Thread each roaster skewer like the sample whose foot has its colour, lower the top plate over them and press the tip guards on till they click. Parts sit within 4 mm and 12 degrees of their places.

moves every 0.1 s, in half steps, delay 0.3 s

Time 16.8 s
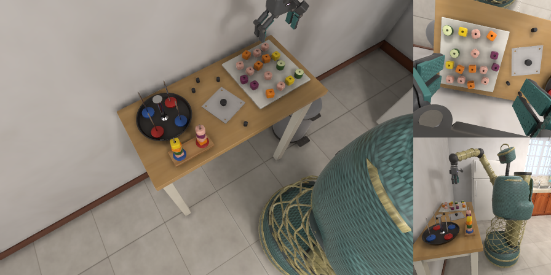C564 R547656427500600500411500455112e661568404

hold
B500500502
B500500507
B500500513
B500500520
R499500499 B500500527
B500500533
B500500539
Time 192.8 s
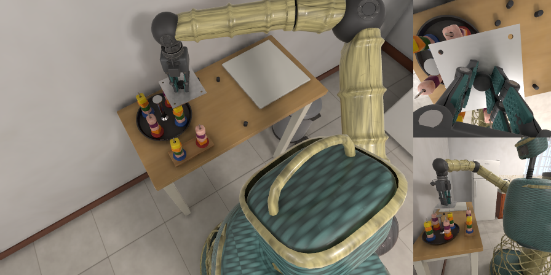C564 R464677391500600500600500498024e585614388

hold
R496498499
R483498495
R466498492
R442500486e443502496
R425500480e428506494
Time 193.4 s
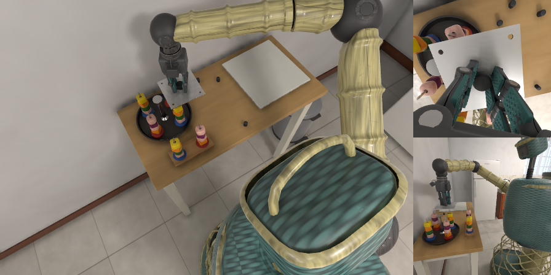C564 R463677391500600500600500498024e584614388

R426504482
R439506483
R456506488
R472502492
R487500496
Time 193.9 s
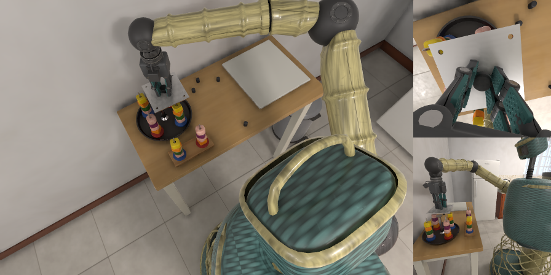C564 R448678388501600500600499498024e568615387

R496498499
hold
hold
hold
R501504499
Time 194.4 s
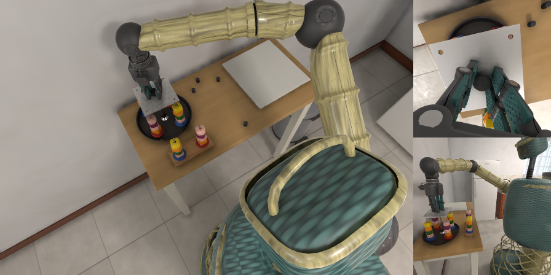C564 R441679386500600500600500498024e561615385

R500508500
R500510500e502512507
R500510500e502512507
R500510500
R500510497
R500510497
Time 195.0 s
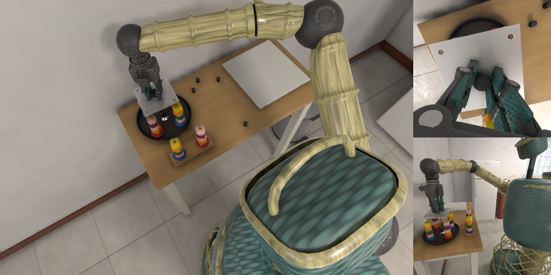C564 R441681386500600500600500498024e561616386

R500510500
R500510500
R500510500
R501508499
R501504499
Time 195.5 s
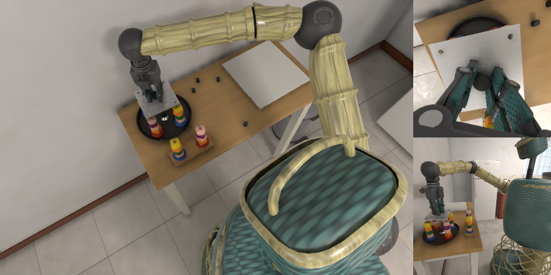C564 R441684386500600500600500498024e561617386

R500498500
hold
hold
hold
hold
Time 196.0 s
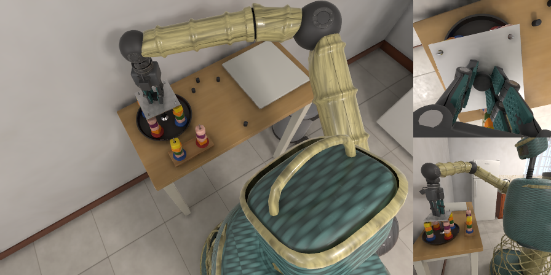C564 R441685386500600500600500498024e561617387

hold
R500500500500500500513
hold
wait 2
R501490499
R501474499
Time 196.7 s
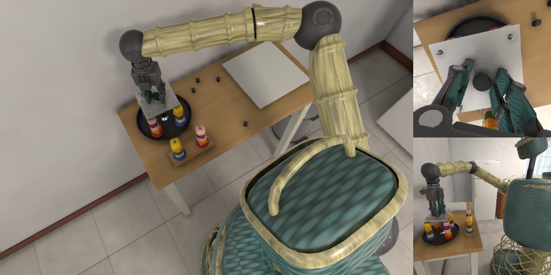C564 R441685386500600500600500498038e561617387

R506454506500500500488
R517440519e518482495
R533450540e535492504
R554480563e551504513
R564512572e560516519
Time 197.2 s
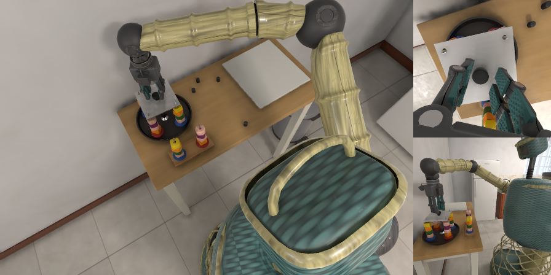C564 R442678387500600500600500498038e562615385

R564532572e560526521
R558546567e553532523
R554558563
R548570557
R542580546e534544522
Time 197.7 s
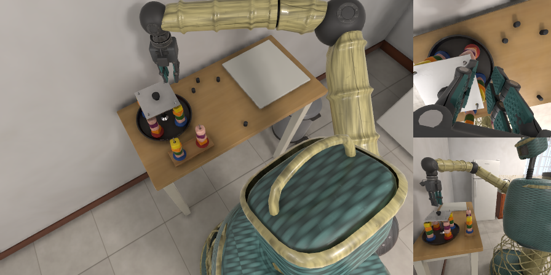C564 R457678404500600500600500498026e575617389

R532584536e527546521
R525586526e519542518
R514578517e510536515
R509566508e505532513
R504552504
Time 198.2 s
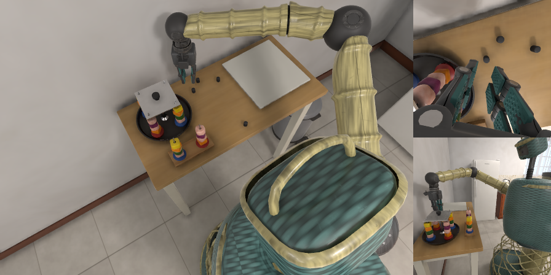C564 R469699417500600500600500498026e586628395

R501536501
R500518500
hold
R500502500
hold
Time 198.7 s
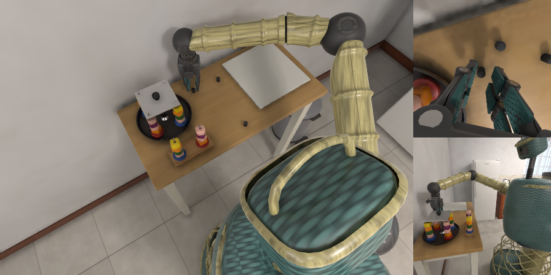C564 R470714419500600500600500498026e587636398

hold
R499514499
R496530499
R496534499
R497526500e497518506
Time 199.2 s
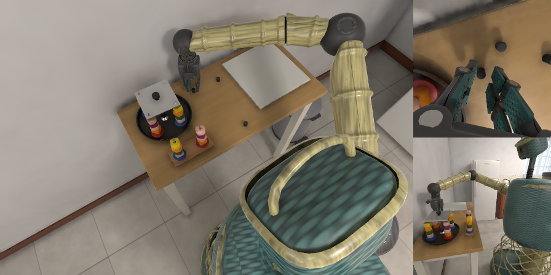C564 R470715419500600500600500498026e587636398

R500512500
hold
hold
R500500497500500500474
hold
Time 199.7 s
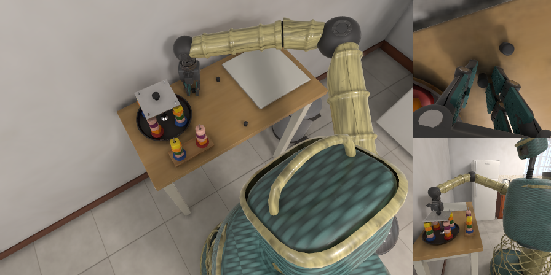C564 R470721419500600500600500498026e586639399

R500500500
hold
hold
hold
R500482500
R499460499
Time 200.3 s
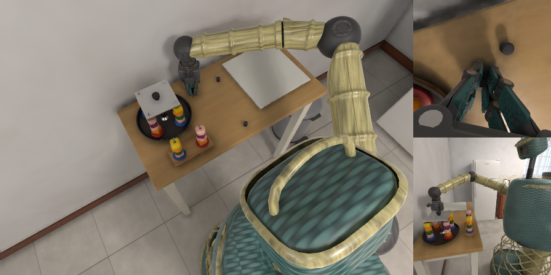C564 R470721419500600500600500498010e586639399

R497432497e504472490
R496414493e501464487
R491406486e497456483
R483402475e488452480
R474408461e480454481
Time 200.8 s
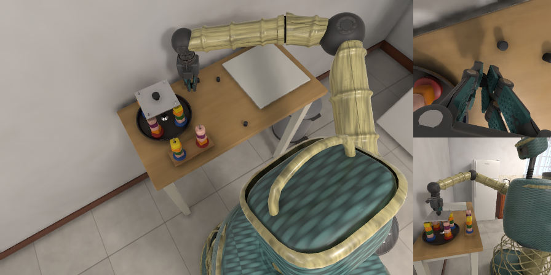C564 R469710419500600500600500498010e587635398

R465418450e473456479
R458430440e464460480
R450442430
R449454423
R447466419
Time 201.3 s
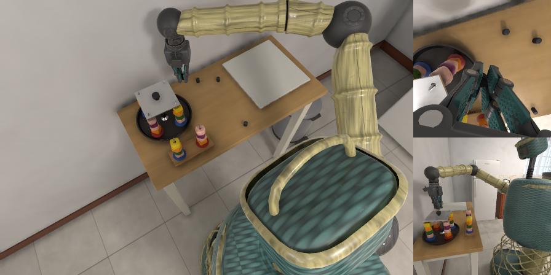C564 R463686409500600500600500498010e583623392

R443476418e449480481
R442486416e444488483
R445496419e446488481
R449504423e449490481
R459510436e456494485
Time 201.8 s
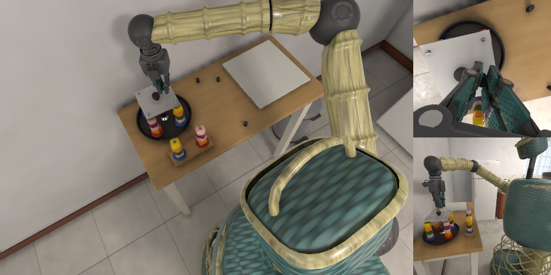C564 R448676387500600501600500498010e570614386

R466514451e464500491
R478516468
R488516480
R496510493
R499502499
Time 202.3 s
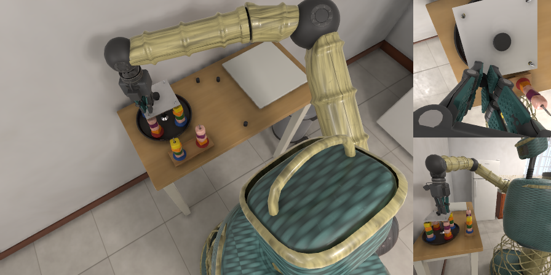C564 R436678370501600500600499498010e557611382

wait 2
R500500500
R500504500
R500508500
R499510499
R500510500
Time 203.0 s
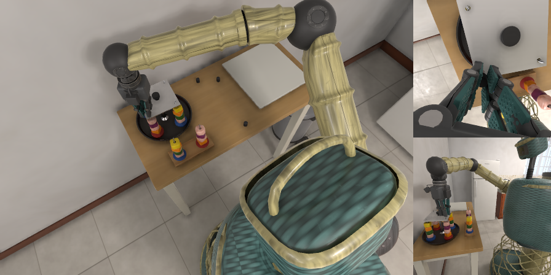C564 R435680368500600500600500498010e555612382

R500510500
R500512500
R500512500
R500512500
R499514499
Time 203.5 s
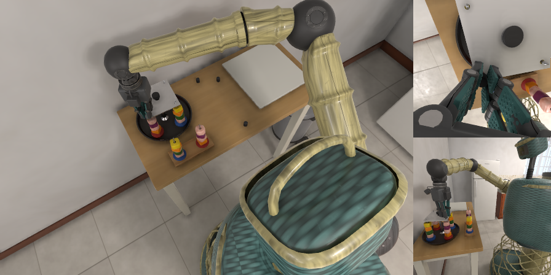C564 R435682368500600500600500498010e554613382

R499514499
R499512499
R499514499
R497518500
R497524500
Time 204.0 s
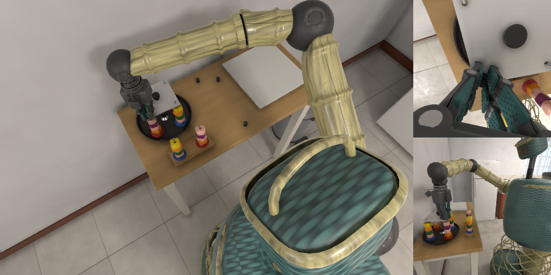C564 R435685368501600500600499498010e554613382

R497528500e497518509
R497532500
R497502500
hold
hold
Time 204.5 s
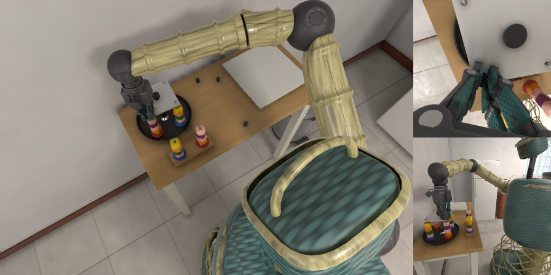C564 R436685368500600500600500498010e554614383

hold
hold
hold
R500500500
hold
hold
